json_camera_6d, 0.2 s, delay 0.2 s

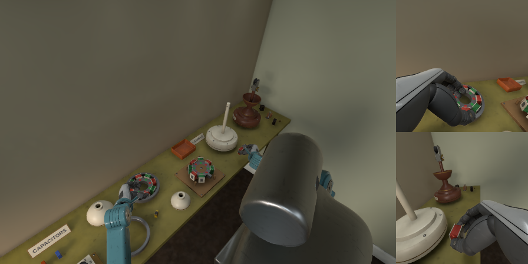R 250 103 1267, -55 8 83, 75 -39 53, 25, tips 15 27 124, 22 67 125, 4 68 125. L -238 248 951, 48 15 87, 74 47 -49, 40, tips 15 -19 124, 21 -74 125, 4 -74 125. Base. Camera 1733, 8 -75 -65
{"right": {"position": [0.250, 0.103, 1.267], "rotation": [-0.366, -0.918, -0.151, 0.754, -0.387, 0.530], "gripper": 0.025, "thumb": [0.015, 0.027, 0.124], "index": [0.022, 0.067, 0.125], "middle": [0.004, 0.068, 0.125]}, "left": {"position": [-0.238, 0.248, 0.951], "rotation": [0.479, -0.871, -0.109, 0.737, 0.467, -0.489], "gripper": 0.040, "thumb": [0.015, -0.019, 0.124], "index": [0.021, -0.074, 0.125], "middle": [0.004, -0.074, 0.125]}, "base": [0.000, 0.000, 0.000]}

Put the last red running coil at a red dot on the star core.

{"right": {"position": [0.250, 0.103, 1.268], "rotation": [-0.365, -0.919, -0.150, 0.754, -0.387, 0.530], "gripper": 0.011, "thumb": [0.017, 0.049, 0.117], "index": [0.021, 0.051, 0.120], "middle": [0.004, 0.060, 0.122]}, "left": {"position": [-0.237, 0.248, 0.951], "rotation": [0.479, -0.871, -0.109, 0.737, 0.467, -0.489], "gripper": 0.040, "thumb": [0.015, -0.019, 0.124], "index": [0.021, -0.074, 0.125], "middle": [0.004, -0.074, 0.125]}, "base": [0.018, 0.089, 0.000]}
